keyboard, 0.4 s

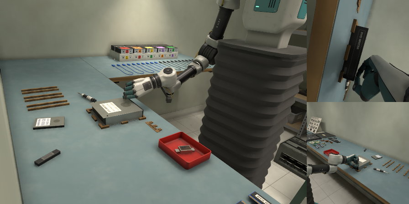R -98 379 916, -85 45 28, -34 -5 -94, 0, tips 18 38 106, 19 52 108, 7 43 69, -10 40 60, -21 38 54. Base. Camera 1226, 4 40 92, 100 -9 0

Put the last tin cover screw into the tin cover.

> r14
